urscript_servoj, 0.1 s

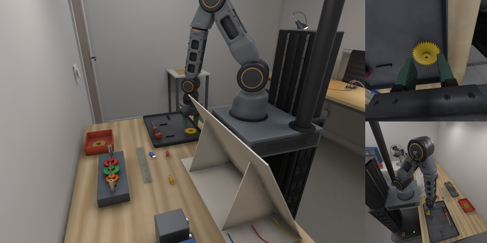R joints 39 26 145 0 9 -129, 258 -159 52, -1 0 -100, -100 -1 1, 40. Torso joints 587. Base. Camera 566 717 498, -26 -86 -43, -96 29 -1
servoj([0.6767, 0.4514, 2.5368, -0.0024, 0.1608, -2.2582])
rq_move(147)
set_torso([0.587])
set_base([0.000, 0.000, 0.0000])

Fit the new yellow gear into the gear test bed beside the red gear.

servoj([0.6742, 0.5294, 2.5252, -0.0042, 0.0930, -2.2534])
rq_move(180)
